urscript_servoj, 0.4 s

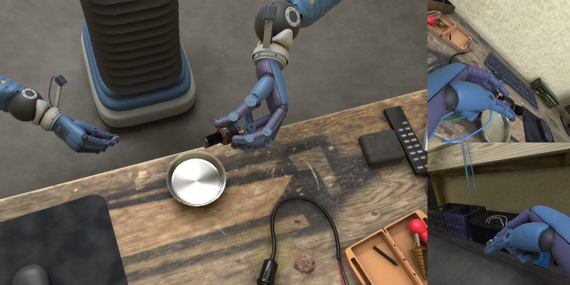R joints 58 64 -85 115 -55 -8 168, 626 -162 614, 8 80 -59, 95 11 29, 0, tips 16 37 143, 15 49 143, 6 35 74, -9 33 63. L joints 85 44 -72 105 28 -36 151, 891 42 1025, 40 -91 -9, -89 -41 21, 28, tips 14 -24 145, 24 -65 143, 6 -69 143, -9 -36 57. Torso joints 230. Camera 1210 -129 1658, -42 19 -89, 31 95 6
servoj([1.0104, 1.1154, -1.4898, 2.0023, -0.9524, -0.1474, 2.9339]) # right
rq_move(255) # right
set_thumb([0.016, 0.037, 0.143]) # right
set_index([0.015, 0.049, 0.143]) # right
set_middle([0.006, 0.035, 0.074]) # right
set_ring([-0.009, 0.033, 0.063]) # right
servoj([1.4806, 0.7605, -1.2610, 1.8244, 0.4860, -0.6261, 2.6314]) # left
rq_move(194) # left
set_thumb([0.014, -0.024, 0.145]) # left
set_index([0.024, -0.065, 0.143]) # left
set_middle([0.006, -0.069, 0.143]) # left
set_ring([-0.009, -0.036, 0.057]) # left
set_torso([0.230])

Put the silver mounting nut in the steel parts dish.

servoj([1.2569, 1.1380, -1.6866, 2.0802, -0.5224, -0.2787, 2.6314]) # right
set_thumb([0.015, 0.042, 0.143]) # right
set_index([0.015, 0.044, 0.140]) # right
set_middle([0.006, 0.035, 0.072]) # right
rq_move(228) # left
set_thumb([0.016, -0.056, 0.142]) # left
set_index([0.022, -0.050, 0.137]) # left
set_middle([0.005, -0.046, 0.133]) # left
